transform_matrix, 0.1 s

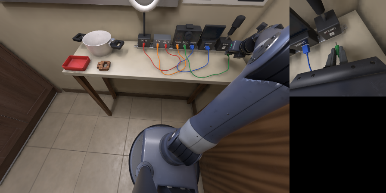R 566 -288 855, 67 -9 -74, -13 -99 0, 12. Base. Camera 8 158 1228, 51 4 -86, 8 -100 0
matrix: 0.734 -0.130 0.667 0.566 -0.097 -0.991 -0.087 -0.288 0.672 0.000 -0.740 0.855; gripper: 0.012
base: 0.000 0.000 0.000

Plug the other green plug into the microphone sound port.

matrix: 0.737 -0.036 0.675 0.586 -0.028 -0.999 -0.023 -0.288 0.676 -0.002 -0.737 0.852; gripper: 0.000
